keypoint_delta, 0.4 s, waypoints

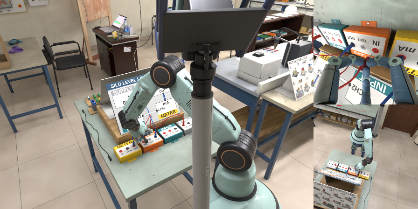R -91 820 957, 25 83 50, -97 25 6, 8, tips 0 -13 132, 9 5 132, -11 8 133. Base. Camera 907, -1 54 84, 100 2 0

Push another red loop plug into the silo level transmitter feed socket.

R501503499492502502508498501t500504498i498498498m504496497 B500500500
